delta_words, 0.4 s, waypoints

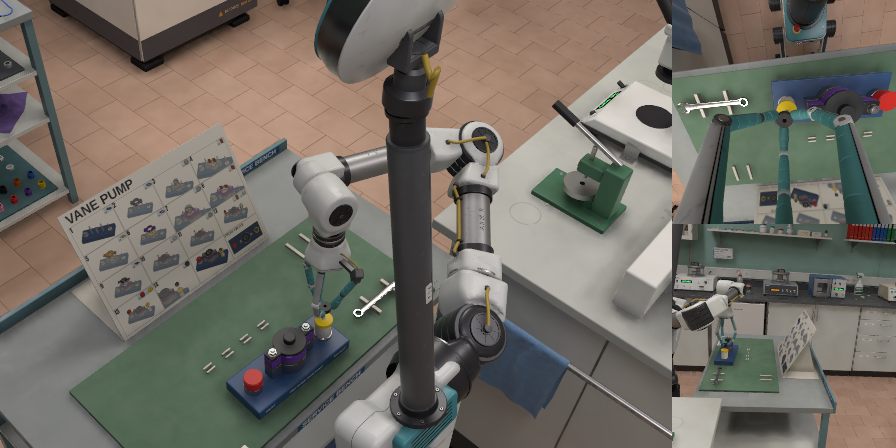R 35 1249 987, 0 100 1, -98 0 -19, 19, tips 0 -15 199, 14 9 199, -14 8 199. Camera 1375, 3 72 70, 100 -5 0

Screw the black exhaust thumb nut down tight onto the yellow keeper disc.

R left 2 down 4 near 5 tipnear 1 ccw 1 close 15t500509497i489494496m511492496
